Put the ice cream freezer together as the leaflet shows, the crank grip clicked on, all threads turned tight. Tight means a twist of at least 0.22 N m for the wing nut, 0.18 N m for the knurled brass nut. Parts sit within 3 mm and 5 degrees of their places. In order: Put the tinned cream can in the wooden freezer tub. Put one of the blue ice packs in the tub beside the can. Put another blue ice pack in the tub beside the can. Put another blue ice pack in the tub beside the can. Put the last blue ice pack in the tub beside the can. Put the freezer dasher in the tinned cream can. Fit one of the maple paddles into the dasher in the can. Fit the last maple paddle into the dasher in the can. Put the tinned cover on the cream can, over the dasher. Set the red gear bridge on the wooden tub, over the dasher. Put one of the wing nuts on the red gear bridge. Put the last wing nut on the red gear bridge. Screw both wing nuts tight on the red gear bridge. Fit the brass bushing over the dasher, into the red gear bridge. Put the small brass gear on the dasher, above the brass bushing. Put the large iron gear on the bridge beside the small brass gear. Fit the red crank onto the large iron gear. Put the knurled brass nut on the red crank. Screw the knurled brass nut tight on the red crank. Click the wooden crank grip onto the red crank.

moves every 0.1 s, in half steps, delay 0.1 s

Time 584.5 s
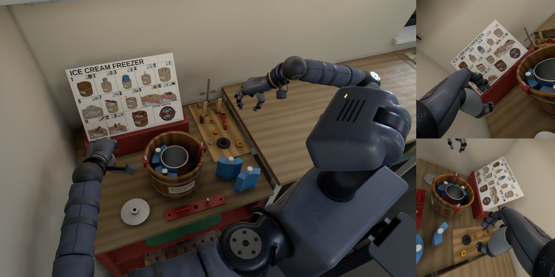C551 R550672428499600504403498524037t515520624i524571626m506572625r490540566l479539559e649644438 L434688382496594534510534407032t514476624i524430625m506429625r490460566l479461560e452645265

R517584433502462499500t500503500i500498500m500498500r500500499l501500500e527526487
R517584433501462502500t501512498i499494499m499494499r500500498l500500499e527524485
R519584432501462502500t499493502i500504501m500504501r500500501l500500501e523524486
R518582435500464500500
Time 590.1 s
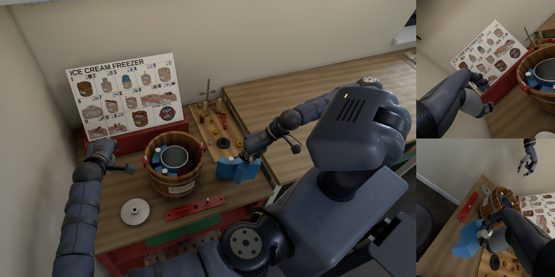C551 R555707399496600506404498471014t515531624i525560625m506560625r490543556l478542551e652647436 L434688382496594534510534407032t514476624i524430625m506429625r490460566l479461560e452645265

R477394508500516500500e477452508
R477394508500516500500e473450507
R477394508500516500500i498491497e472448505
R475394508500516500500e470446504
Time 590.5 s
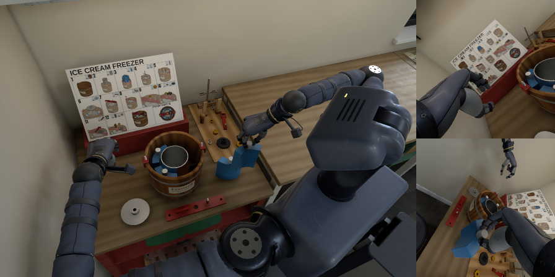C551 R550682401497600506401498484014t515531624i525560625m506560625r490543556l478542551e646634438 L434688382496594534510534407032t514476624i524430625m506429625r490460566l479461560e452646265

R475394508500516500500e472446503
R475394508500516500500e466446501
R472396510500516500500e461444498
R457406517500518500500e449448498
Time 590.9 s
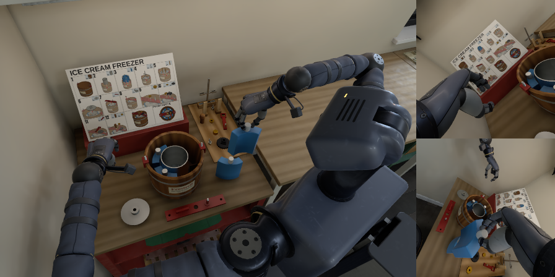C551 R545662403497600507400498495014t515531624i524560625m506560625r490543556l478542551e641625439 L434688382496594534510534407032t514476624i524430625m506429625r490460566l479461560e452645265

R438420523500518500500e436450498
R419442529500518500500e423458498
R408464533500518500500e417468496
R403484537502518499500e414478495
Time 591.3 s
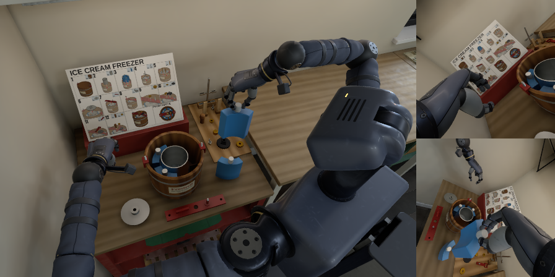C551 R533645408499600507400498508014t515531624i524560625m506560625r490543556l478542551e628615438 L434688382496594534510534407032t514476624i524430625m506429625r490460566l479461560e452645265

R401494538503516501500e417484492
R401500538501516502500
R401502538501516502500
R403516537501518502500
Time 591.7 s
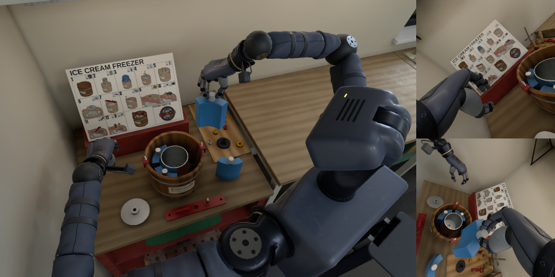C551 R509643417500600506402499522014t515531624i524560625m506560625r490543556l478542551e604611436 L434688382496594534510534407032t514476624i524430625m506429625r490460566l479461560e452645265

R410536534503520501500
R433564527503520501500
R459586516501520502500
R484600508501518502500
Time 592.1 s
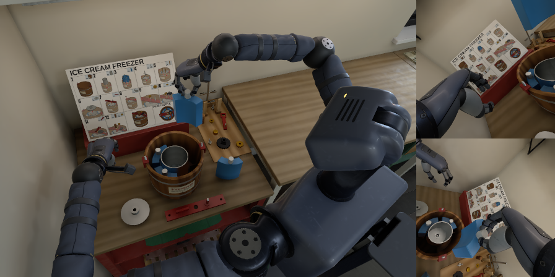C551 R492653423501600507407499536014t515531624i524560625m506560625r490543556l478542551e591615433 L434689382496594534510534407032t514476624i524430625m506429625r490460566l479461560e452645265

R497602503501514502500
R502584499501510502500
R502560499501506502500
R501530497
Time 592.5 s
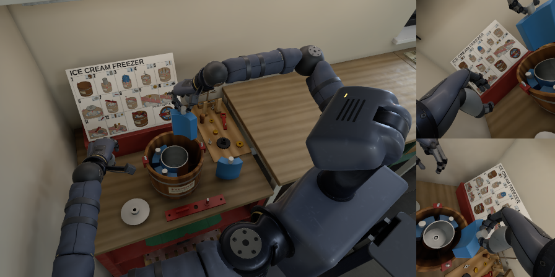C551 R490672424501600507410498544014t515531624i524560625m506560625r490543556l478542551e589622435 L434688382496594534510534407032t514476624i524430625m506429625r490460566l479461560e452645265

R501508497500502500500
hold
hold
hold
